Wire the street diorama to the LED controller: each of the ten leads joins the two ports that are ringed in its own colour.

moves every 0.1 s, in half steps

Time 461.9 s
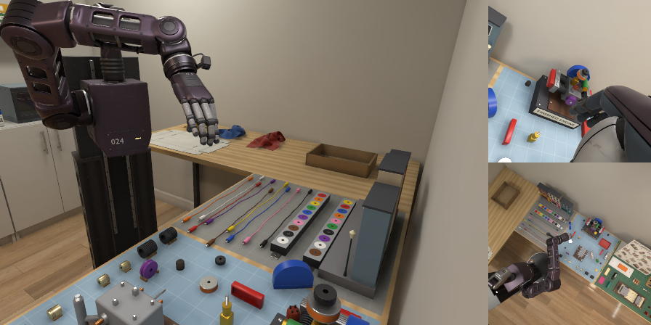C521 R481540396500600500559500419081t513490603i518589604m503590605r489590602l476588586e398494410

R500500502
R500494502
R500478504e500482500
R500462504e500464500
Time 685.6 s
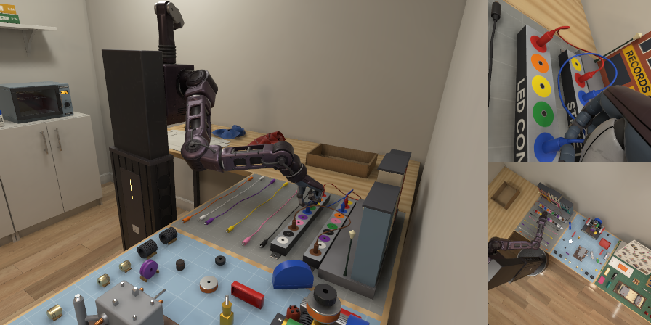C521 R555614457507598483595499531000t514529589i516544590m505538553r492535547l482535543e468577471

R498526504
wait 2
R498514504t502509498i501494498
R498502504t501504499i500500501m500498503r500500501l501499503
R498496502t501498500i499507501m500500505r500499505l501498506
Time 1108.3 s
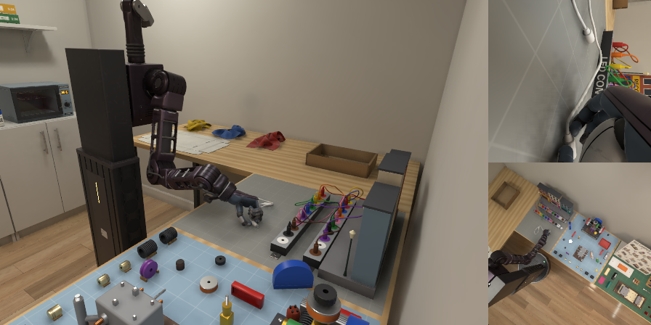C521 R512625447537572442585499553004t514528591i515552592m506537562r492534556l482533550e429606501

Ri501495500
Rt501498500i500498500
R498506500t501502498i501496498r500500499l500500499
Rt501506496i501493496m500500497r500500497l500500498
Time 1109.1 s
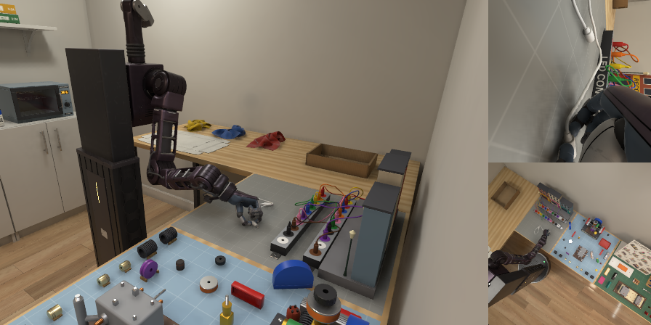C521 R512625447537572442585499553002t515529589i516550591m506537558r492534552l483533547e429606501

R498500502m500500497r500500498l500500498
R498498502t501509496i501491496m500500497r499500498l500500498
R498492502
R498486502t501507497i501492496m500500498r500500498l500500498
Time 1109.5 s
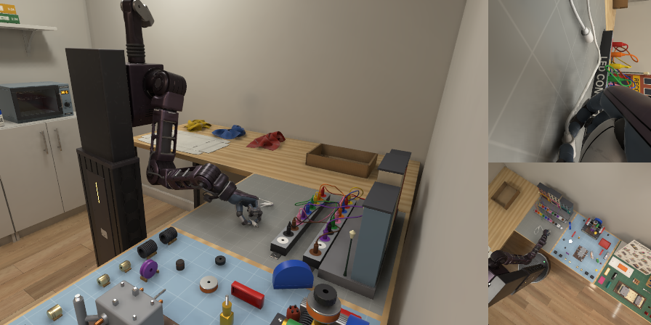C521 R512624447537573442585500553002t515529590i516549591m506537555r491534550l482533545e429606500

R498478502t500504498i500495498m500500498r500501498l500501498
R500476502t500503499i500496499m500501498l500501499e508500498
R500482502
Ri500496498r500501499l500501500
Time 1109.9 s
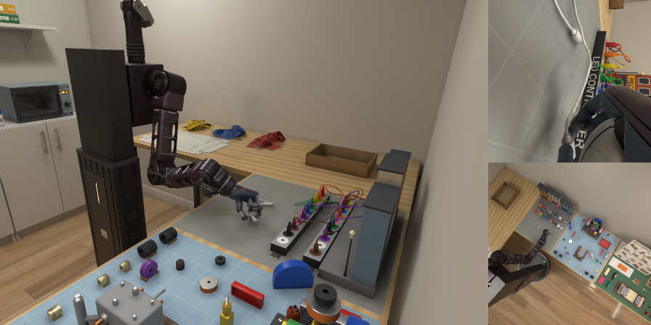C521 R512620447537573442585500553003t514528590i516549592m506538553r492535548l482534544e430606500

Rt501505498i501495498m500500501
hold
R500498502500502500500t501506497i501494497
R502494500502506498500t501507497
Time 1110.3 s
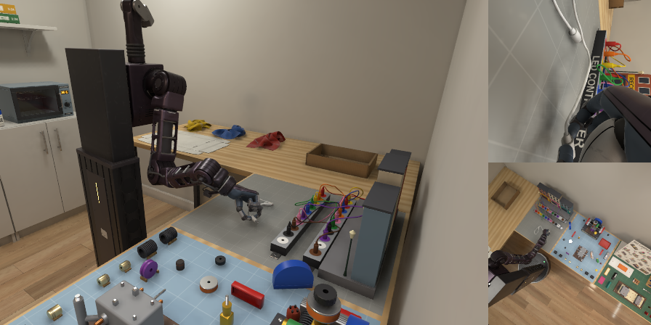C521 R512620447536573442585500553003t515528590i516549592m506538554r492536548l482535543e430606500

R506486498508510498500i501493496m500500499l500501499
R510476494514518496500
R512468492520526497500r500501499
R514462490522530493500
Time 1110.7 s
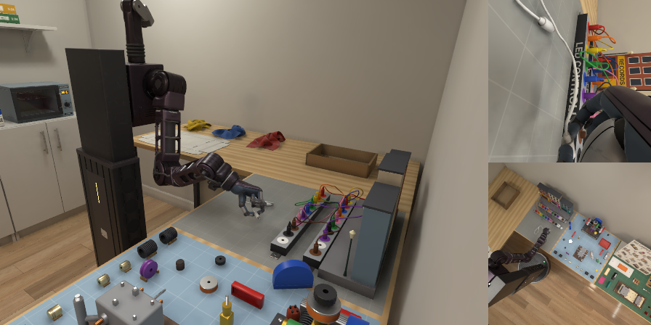C521 R514615445530578445592492538002t515528590i516549592m506538553r492536547l482536543e435606500

R514460490524530493500e536496493
R514462490524530491500e521492481
R514460488522530489500e509490472
R512460488520530487500e513490478
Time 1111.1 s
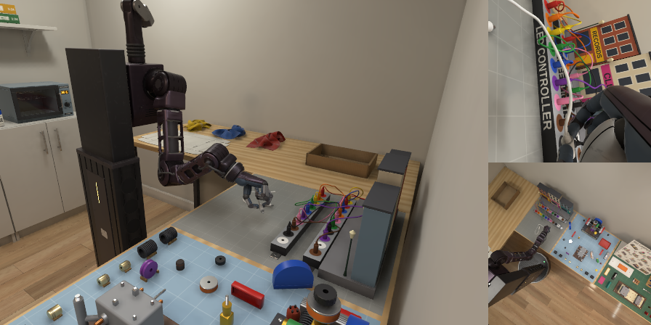C521 R517607442525585454597480515002t515528590i516549592m506538553r492536547l482536542e440604497

R514460488520530487500e513490478
R516464489520528487500e509488474
R516466489520528485500e507486470
R518468487520530485500e515488476
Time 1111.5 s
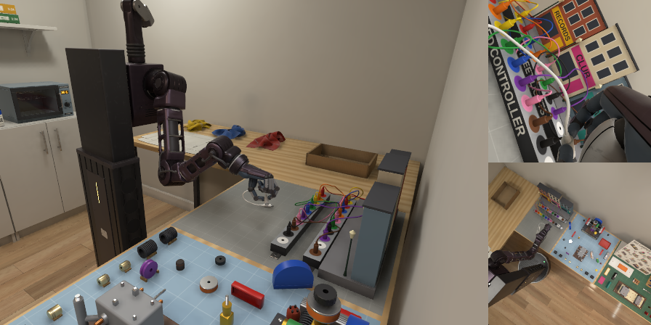C521 R520600440525589462595469490002t515528590i516549592m506538553r492536547l482536542e442602491

R518470487520532487500e532492491
R520474485520532489500e550494504
R522478485520532489500
R523484483520532491500
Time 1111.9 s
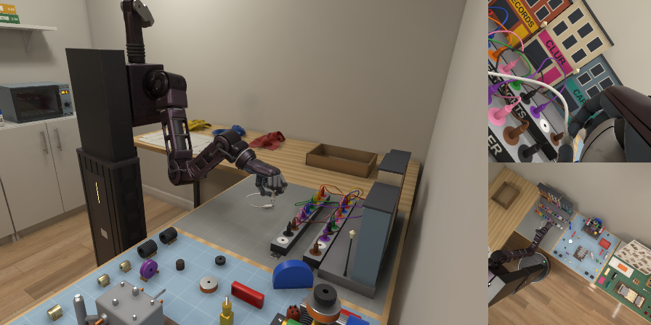C521 R525595436525592470586465464002t515528590i516549592m506538553r492536547l482536542e450601491

R523486483520532491500
R525488481520532491500
R525492483520530491500
R525494483520532491500
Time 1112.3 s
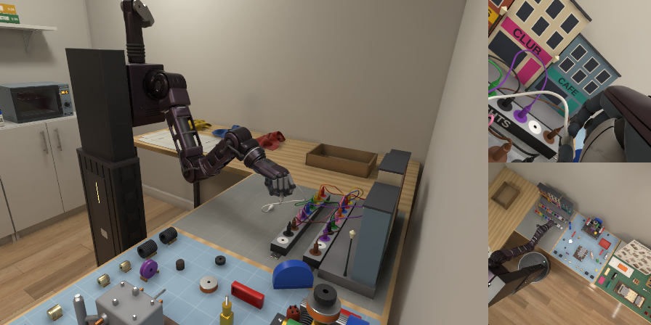C521 R530593432525595479573467440002t515528590i516549592m506538553r492536547l482536542e462598493

R525492483520532489500
R523492483518530487500e555478520
R523494481516532487500e555478522
R523496483516532485500t501508497
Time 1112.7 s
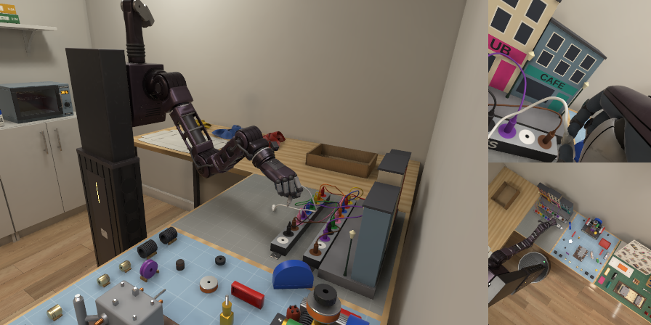C521 R535592428530594486553471421002t515528590i516549592m506538553r492536547l482536542e473594497

R523494483515532482500
R521492483513532482500t501507497
R520494485513532482500
R520496485513532480500
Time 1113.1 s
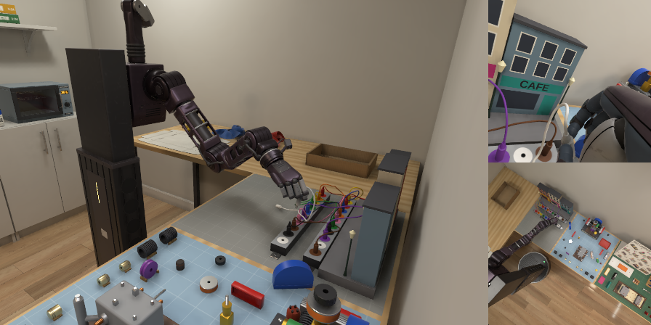C521 R540591424540591488529475408002t515529590i516549592m506538553r492536547l482536542e481589500

R520500485511532480500
R520502487511532480500
R520506489511532480500
R518508489509532478500
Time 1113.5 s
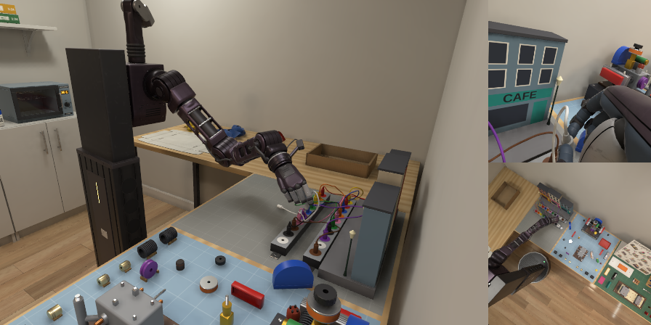C521 R545592420550585484503480402002t515529590i516549592m506538553r492536547l482536542e488585503

R518512491509530478500
R518516491509530478500
R516520493509532478500
R516526495509532478500
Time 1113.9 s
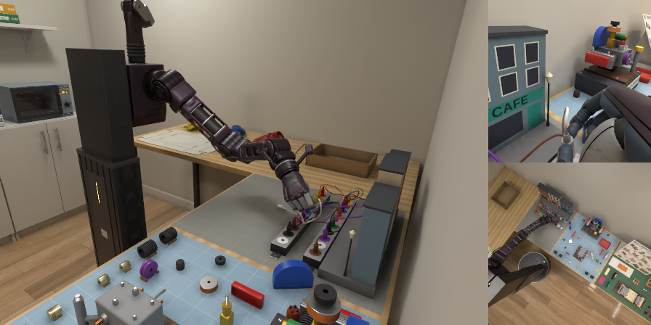C521 R549595418558579478481487403002t515529590i516549592m506538553r492536547l482536542e492581506

R516530495509530478500e508488498
R516538495507528478500e502492492
R514546494507526480500e504492490
R512548496504516486500
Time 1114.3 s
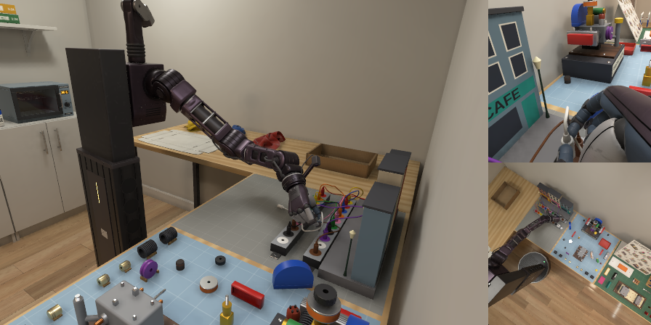C521 R553603416564571470460497408002t515529590i516549592m506538553r492536547l482536542e494579506

R508542498
R504530500
R500520502500502500500
R498510502
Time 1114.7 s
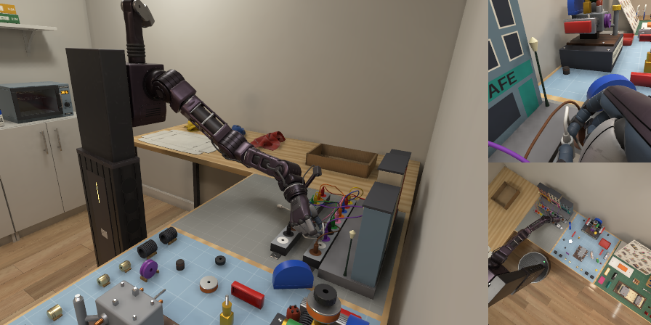C521 R555611415565569468458498409002t515529590i516549592m506538553r492536547l482536542e493579504

hold
hold
hold
hold
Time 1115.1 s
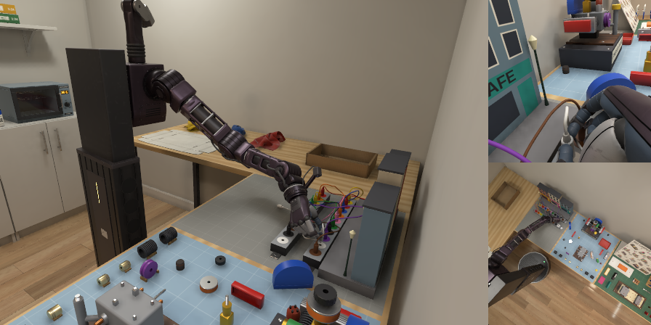C521 R555611415565569468457498410002t515529590i516549592m506538553r492536547l482536542e493579504

hold
R498496500
hold
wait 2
R498502504
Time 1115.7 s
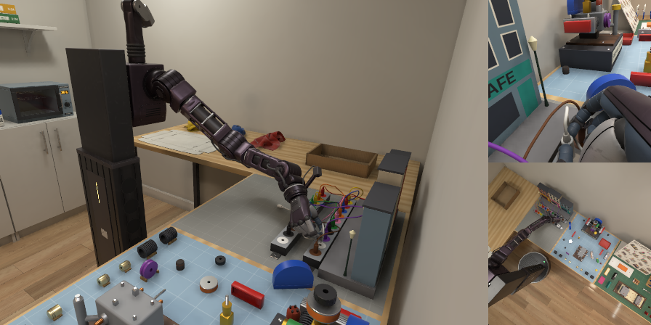C521 R554611415565569468457498410002t515529590i516549592m506538553r492536547l482536542e493579503

R498506506
R500508504
R500506504
R498504502
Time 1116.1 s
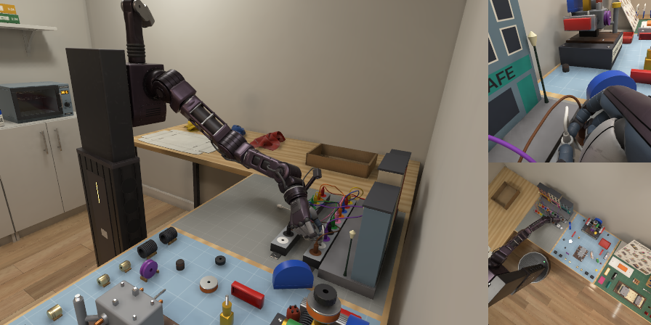C521 R555613416565569468457498410002t515529590i516549592m506538553r492536547l482536542e493579503

hold
R498498502
hold
hold
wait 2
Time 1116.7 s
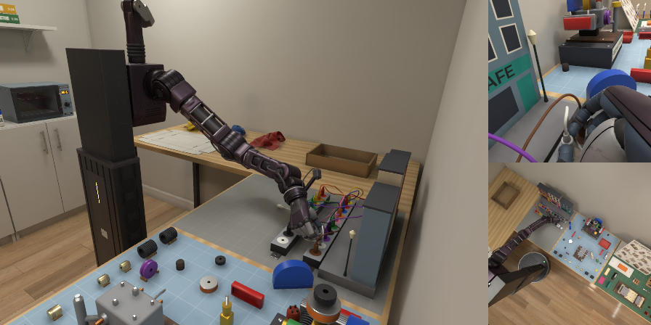C521 R555613416565569468457498410002t515529590i516549592m506538553r492536547l482536542e493580503

R498500502
hold
R498502502
hold
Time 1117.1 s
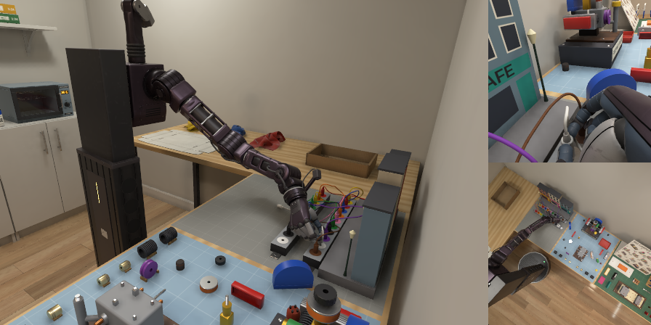C521 R555613416565569468457498410002t515529590i516549592m506538553r492536547l482536542e492580503

R498504502
R500504504
Rt501509496i501492496
Rt501510495i501490495
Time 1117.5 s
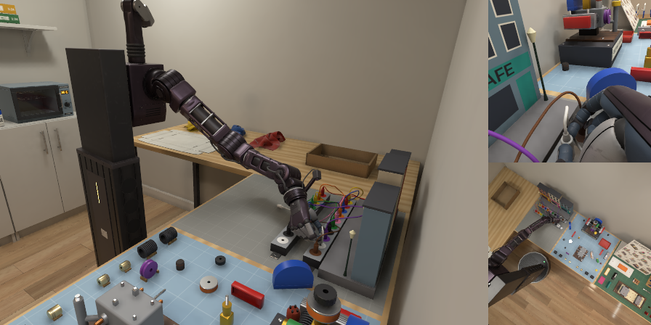C521 R555614416565569468457498410002t515529590i516549592m506538553r492536547l482536542e492580503

Rt501511494i501489494
Rt501513493i502488493
Rt501514493i503487492
Rt501516492i503485491
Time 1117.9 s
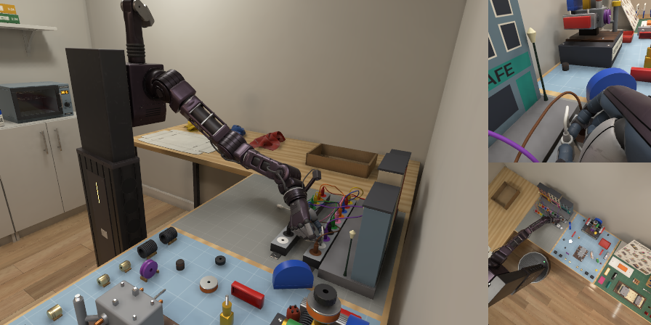C521 R555614416565569468457498410002t515529590i515549592m506538553r492536547l482536542e492580503

R498500502t501516491i503485490
R498498500
Rt501516491i503484490
R496498498t501515492i502486491
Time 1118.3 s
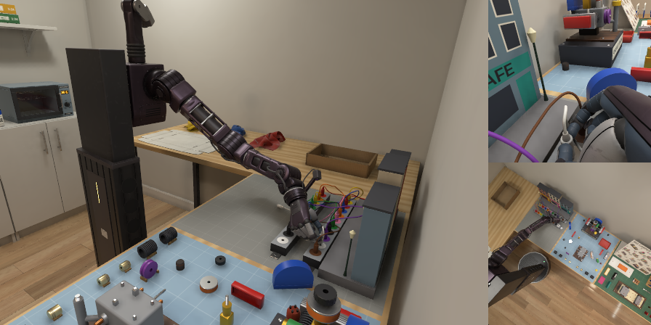C521 R555613416565570468457498410002t515529590i516549592m506538553r492536547l482536542e492580503

R496500500t500510495i501490494
Rt501511495i502489494
R500502502t501513493i503488492
R500504502t501514492i503486491
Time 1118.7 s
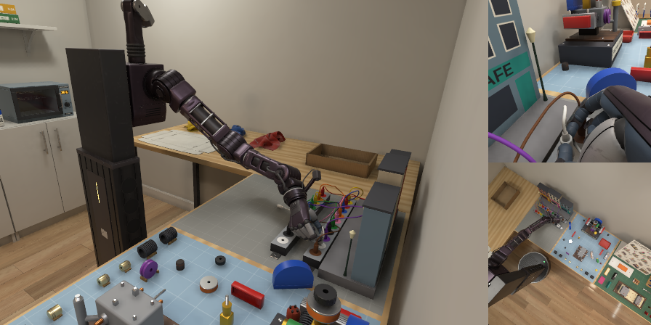C521 R554614415565569468457498410002t515529590i517549592m506538553r492536547l482536542e492580503

Rt501516491i501485490
hold
hold
Ri503484490
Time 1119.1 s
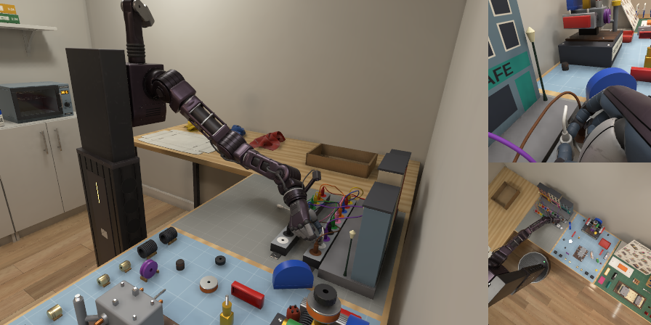C521 R554614415565569468457498410002t516529591i516549592m506538553r492536547l482536542e492580503

hold
R500504504
R500508504
R500510506
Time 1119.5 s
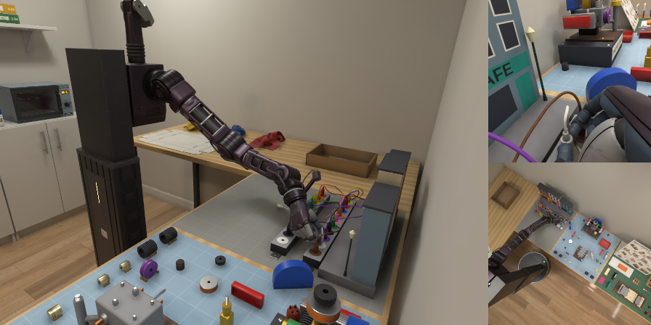C521 R554614415565569468457498410002t516529591i515549592m506538553r492536547l482536542e492580503

R500510506
R502510504
hold
hold
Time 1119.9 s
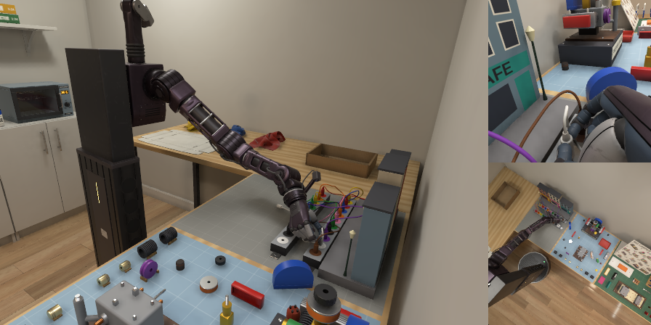C521 R554614415565569468457498410002t516529591i515549592m506538553r492536547l482536542e492580502

R502510506502500502500
R502510506502500504500
R502510506502500506500
R500508504502500504500
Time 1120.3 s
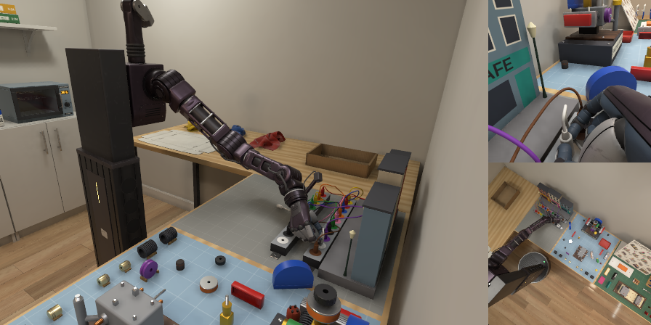C521 R555615415562571468457498410002t516529591i515549592m506538553r492536547l482536542e492579502

hold
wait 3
R500504504t501515492i503486491m500500501r500500501l500499501
R500502502t500508495i502493495m500499504l500500502
R498500500t499500499i500502499m500499507r500498504l501498505
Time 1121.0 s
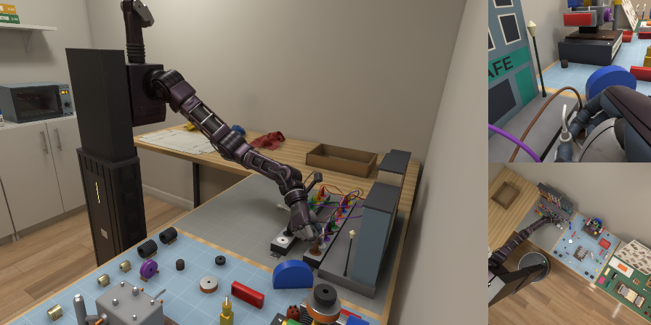C521 R555615416562572469457498410002t516529591i516549592m506537554r492536547l481535543e492579502

R498498500t498496500i499505500m499501506r500498507l500498504
R498494500i498506500m499500505l500499503
R498492500502498502500t499496501i499506501m500500504
R498488498504490508500i499506501m500500502r500500502l500500501
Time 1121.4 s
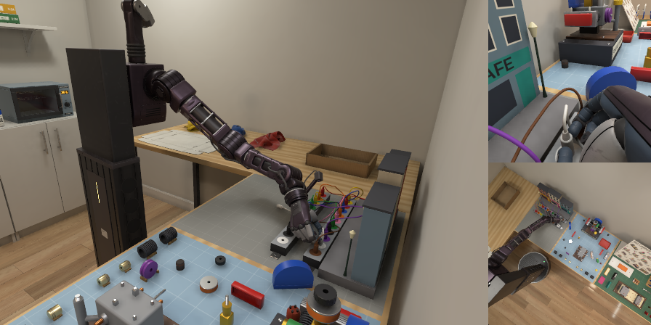C521 R555615416562572470458498409007t514525590i515552591m505537561r492534554l482533548e493579502

R498486498506484514500t500498500i499505501m500500501l501499503
R498486496507478520500t500500499
R500490496509474524500t500501500
R500492496509472526500
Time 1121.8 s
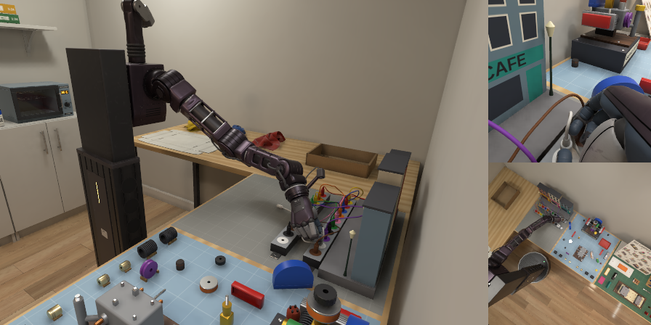C521 R554613415555582482471498404009t514524590i515554591m505537562r492534555l482532550e493576499

R500492496507472526500
R500492498505472526500
R498492500505472526500
R500492500503472528500
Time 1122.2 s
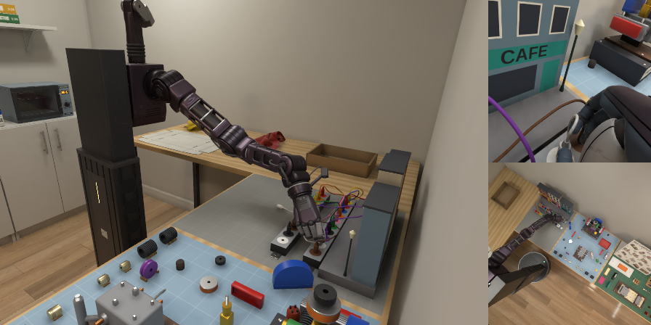C521 R554612415540591495491499400009t514525591i514556592m505537562r492534555l482532550e494572493

R500492500501472528500i500499500
R500492502501472526500
R498494502499474524500
R498494502499480520500i500499500
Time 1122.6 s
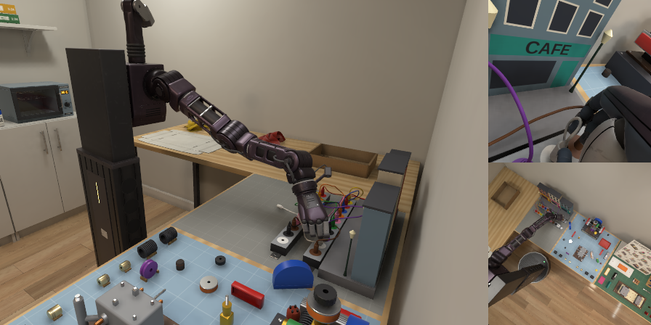C521 R554611415522598502511500401009t514525591i514555592m505537562r492534555l482532550e494566487

R498496504500488514500i500498500
hold
hold
hold
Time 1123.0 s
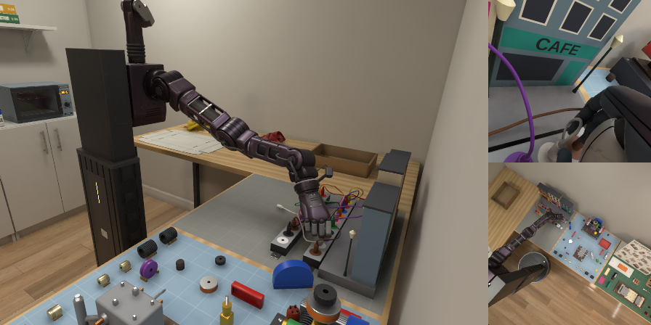C521 R553611415515599503517500401008t514525591i515554592m505537562r492534555l482532550e494564485

hold
R498498502500498500500
R500498504t501504500i501495500
R504496506
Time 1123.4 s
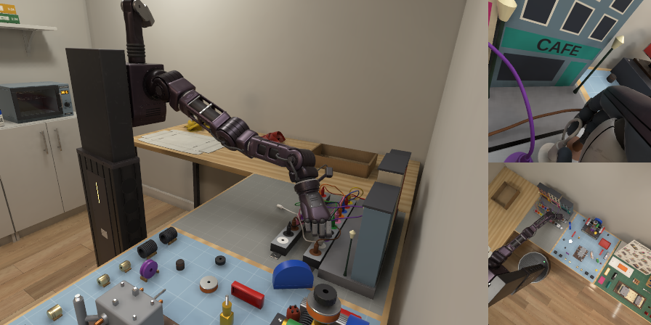C521 R554611415515599503517501402007t514526591i515553592m505537562r492534555l482532550e494563485

R504496506t500503500i501495500
Rt500502500i501494500
R498500504t499502500i500495500
Rt500503499i500494499
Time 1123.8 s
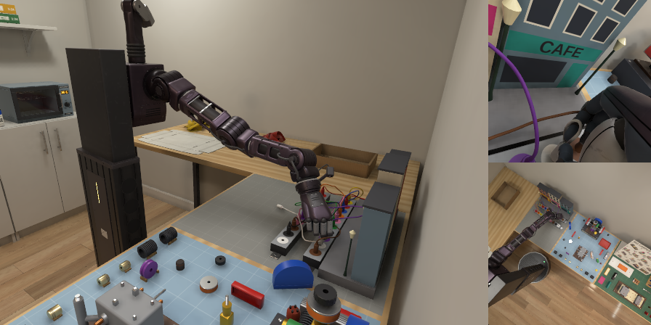C521 R555611415515599503517500402000t514530591i516546592m505537562r492534555l482532550e494563485

Rt500504500i501495499
Rt500501499i500498499
Rt500504498i501495497m500500499r500500499l500501499
Rt501508496i502492495m500500497r500500497l500500498
